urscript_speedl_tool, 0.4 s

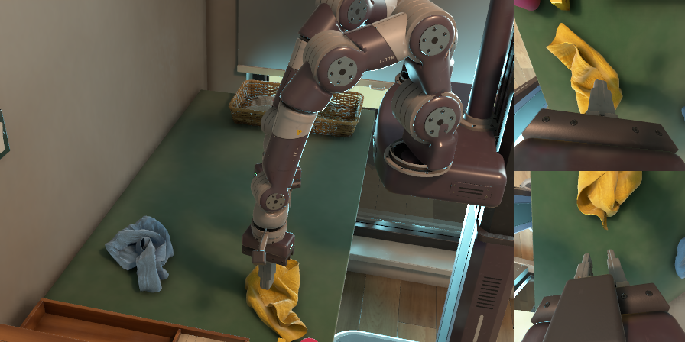R 60 849 1189, -1 100 0, -95 -1 -30, 30. L 39 893 1005, 0 100 0, -92 0 40, 0. Base. Camera 1744, 1 53 85, 100 -2 0

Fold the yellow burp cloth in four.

speedl(in_tool([0.000, 0.000, 0.000, 0.00, 0.00, 0.00]), a=5) # right
rq_move(174) # right
speedl(in_tool([-0.009, -0.002, 0.006, -0.01, 0.01, 0.00]), a=5) # left
rq_move(231) # left
set_base([0.000, 0.000, 0.000])
